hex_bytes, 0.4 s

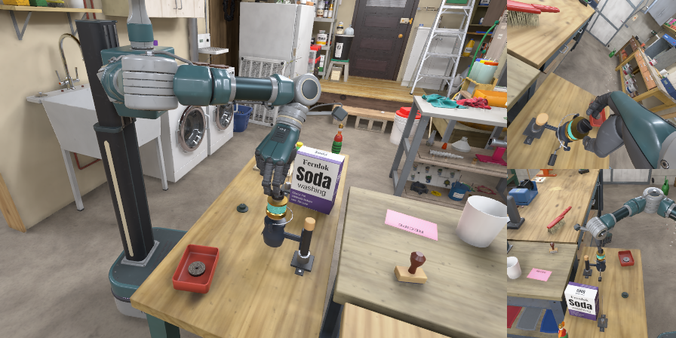R 75 346 548, 1 100 1, -52 1 -86, 39, tips 9 20 123, 25 72 125, 9 76 125, -10 41 59, -22 40 53. Camera 558, 2 49 87, 100 -5 0

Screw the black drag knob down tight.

72E7EE5CE8069286A242181C77C8097F787780D7EE8698048027EC8478067FB827
